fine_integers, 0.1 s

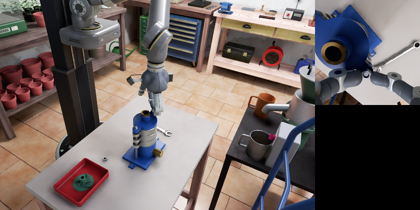R 595 -295 186, 0 0 -100, -64 77 0, 12, tips 0 -20 158, 30 116 164, 0 15 159, -30 115 165. Camera 889 -948 713, -32 75 -58, 90 42 5
59456,-29519,18554,-10632,29554,-46,1172,0,-2046,15756,3034,11646,16405,0,1456,15949,-3035,11525,16507

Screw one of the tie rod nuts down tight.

59358,-29568,18528,-17303,26212,-39,1683,0,-2254,15761,3034,12060,16159,0,1645,15951,-3034,11863,16225
